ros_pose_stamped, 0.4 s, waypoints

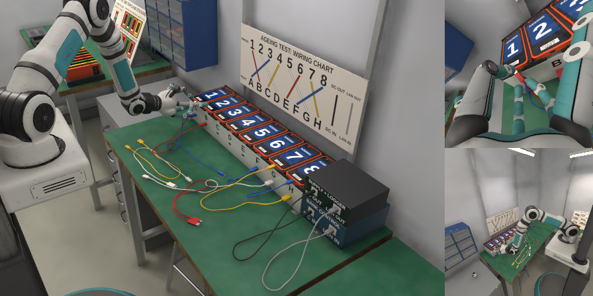R 657 350 106, 94 14 -32, -32 -5 -95, 31, tips 0 -24 146, 113 -37 129, 14 19 147, -14 19 147, -113 -37 129. Base. Camera 38 -933 861, 42 71 -57, 85 -52 -1
pose: {position: {x: 0.6567, y: 0.3500, z: 0.1061}, orientation: {x: -0.617, y: 0.531, z: -0.380, w: 0.440}}
gripper: {position: 0.0311}
thumb: {thumb_x: 0.0000, thumb_y: -0.0240, thumb_z: 0.1463}
index: {index_x: 0.1126, index_y: -0.0368, index_z: 0.1294}
middle: {middle_x: 0.0137, middle_y: 0.0188, middle_z: 0.1466}
ring: {ring_x: -0.0139, ring_y: 0.0189, ring_z: 0.1466}
little: {little_x: -0.1132, little_y: -0.0371, little_z: 0.1288}
base: {forward: 0.0000, left: 0.0000, turn_left: 0.000}

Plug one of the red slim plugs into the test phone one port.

pose: {position: {x: 0.6600, y: 0.3511, z: 0.1022}, orientation: {x: -0.613, y: 0.519, z: -0.385, w: 0.455}}
gripper: {position: 0.0318}
thumb: {thumb_x: 0.0000, thumb_y: -0.0244, thumb_z: 0.1463}
index: {index_x: 0.1130, index_y: -0.0369, index_z: 0.1292}
middle: {middle_x: 0.0141, middle_y: 0.0193, middle_z: 0.1467}
ring: {ring_x: -0.0143, ring_y: 0.0194, ring_z: 0.1466}
little: {little_x: -0.1133, little_y: -0.0372, little_z: 0.1286}
